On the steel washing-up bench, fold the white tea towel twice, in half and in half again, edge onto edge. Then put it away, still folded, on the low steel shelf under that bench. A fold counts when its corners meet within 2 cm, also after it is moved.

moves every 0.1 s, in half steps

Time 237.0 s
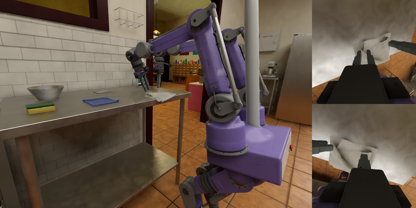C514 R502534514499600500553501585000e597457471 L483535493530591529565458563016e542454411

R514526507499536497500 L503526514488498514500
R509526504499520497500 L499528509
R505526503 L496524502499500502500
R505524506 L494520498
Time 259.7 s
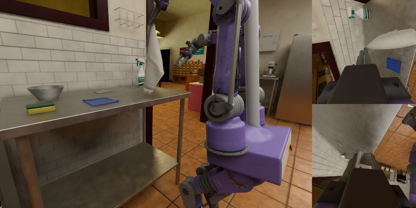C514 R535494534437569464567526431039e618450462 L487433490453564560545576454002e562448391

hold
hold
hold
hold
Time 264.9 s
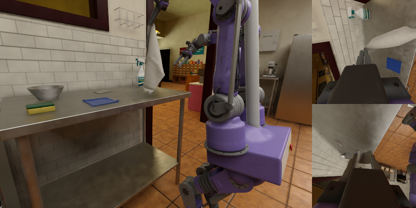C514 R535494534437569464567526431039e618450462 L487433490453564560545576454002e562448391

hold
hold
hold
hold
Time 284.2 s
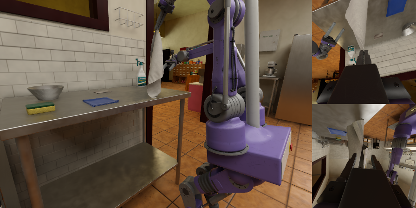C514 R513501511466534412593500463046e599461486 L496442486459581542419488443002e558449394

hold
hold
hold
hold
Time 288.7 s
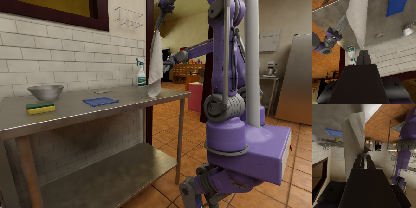C514 R506505495463537415592500460014e602457478 L496442486459581542419488443002e558449394

R497502491500500500484
R501498498
R501496503
hold
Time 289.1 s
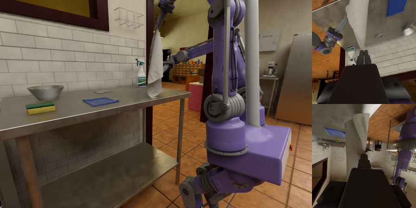C514 R506505495463537415592500460000e602457478 L496442486459581542419488443002e558449394

R503496507501502498500 L500500500500498500500
R512486521508506498500 L496504499505486489500
R522476535518510498500 L493508500512474476500
R526470540524512497500 L488508499516466470500
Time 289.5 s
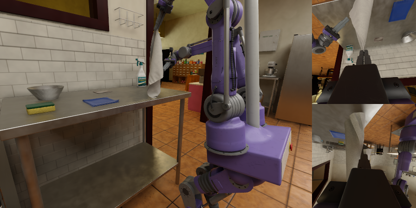C514 R509501500459546421589503455000e605455476 L495444486463583541426501432002e557449396

R526464540527514497500 L487510498516462467500
R525458542529516496500 L485512497517460465500
R526452543532518496500 L484512499518460464500
R528446541535520495500 L481512496518458464500
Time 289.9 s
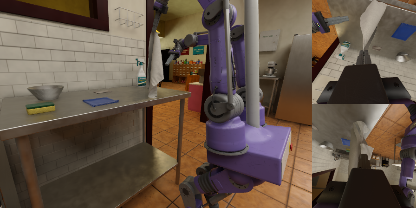C514 R514493508453561436584510447000e612452469 L492446486472586543450525417002e555450401

R528442541538522495500 L479512495517458465500
R524440539538522495500 L479514492517460465500
R523440538538522495500 L477514494520460465500
R519440533541522494500 L477514494518458464500
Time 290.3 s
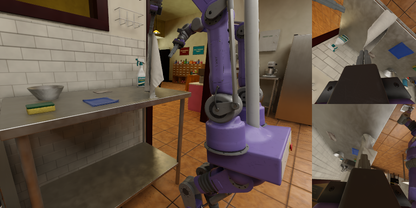C514 R520478518448579469575525438000e618450463 L486449484483586548492548412002e554450401

R515440527541522494500 L479514492517458465500
R513442526538522495500 L479514492517460465500
R512442525538522495500 L479514492517460465500
R509442526539522496500 L476516493517460465500
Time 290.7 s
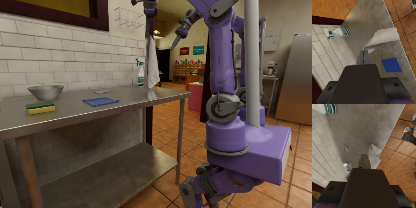C514 R523465524449586502566541437000e621449459 L482452483489583555532555423002e556449400

R507444522538520495500 L477516491517460465500
R506454516531516497500 L481512492514468473500
R503466509523512499500 L486508495511478481500
R503480507513508499500 L494504498505486489500
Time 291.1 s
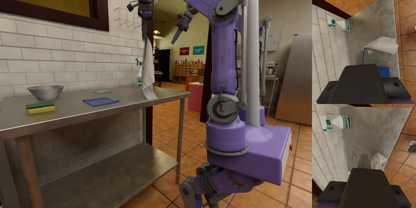C514 R524456526452584524560552439000e623449459 L478455481492579561556554437002e558449398

R501492503506504499500 L496502499502494494500
hold
R500500500
hold
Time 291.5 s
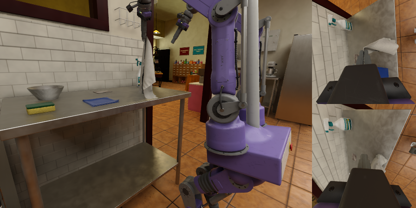C514 R524455527453584527559553439000e623449459 L477455481493579561559553439002e558449398

hold
hold
hold
hold
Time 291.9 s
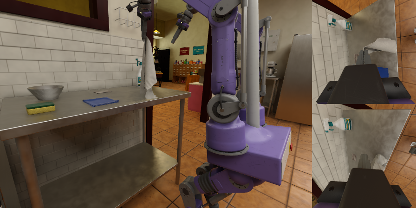C514 R524455527453584527559553439000e623449459 L477455481493579561559553439002e558449398

hold
hold
hold
hold
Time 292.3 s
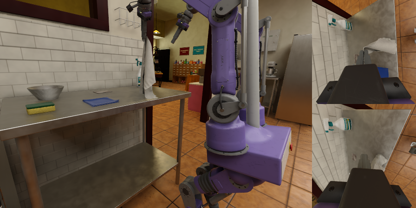C514 R524455527453584527559553439000e623449459 L477455481493579561559553439002e558449398

hold
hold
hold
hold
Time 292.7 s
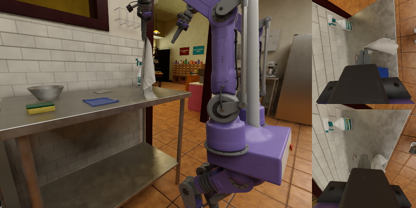C514 R524455527453584527559553439000e623449459 L477455481493579561559553439002e558449398

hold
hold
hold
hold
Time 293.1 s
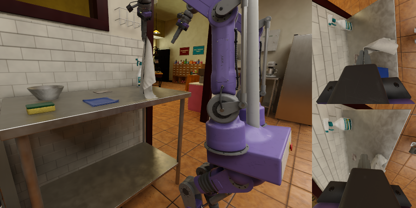C514 R524455527453584527559553439000e623449459 L477455481493579561559553439002e558449398

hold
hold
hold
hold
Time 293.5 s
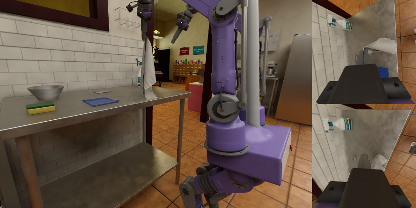C514 R524455527453584527559553439000e623449459 L477455481493579561559553439002e558449398

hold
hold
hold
R502504501497500501510 L503500499499502502500
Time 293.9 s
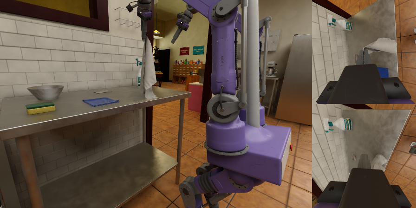C514 R524455527453584527559553439000e623449459 L478455481493579561559553439002e558449398

R505528503484492501508 L510502502493516510500
R510556507469484506512 L520502506486532520500
R509572508460480509500 L526502508482542526500
R508576506455478508517 L530504509482546529500
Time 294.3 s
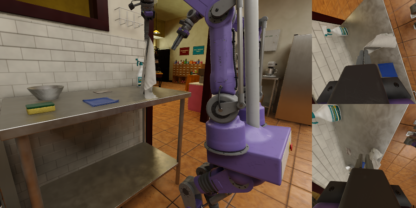C514 R526468528448585501565541435016e622449458 L482455482494584554533553422002e556449399

R506574502455476508500 L529504508481548531500
R505574496457478506508 L529504508479548530500
R503576495457478506500 L528504509479548530500
R501576491458478508500 L528504509479548530500
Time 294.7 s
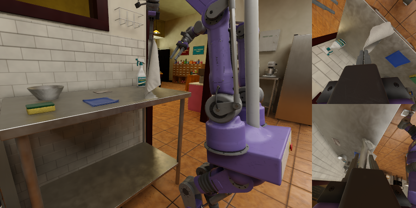C514 R527484527445576465574524437031e618450463 L488456484492590543490542410002e554450401

R501574488461480507500 L529504508479548530500
R499574484462480505505 L529504508481548531500
R495574479462480505500 L529504508482548529500
R492574477462482505503 L528504509481548528500
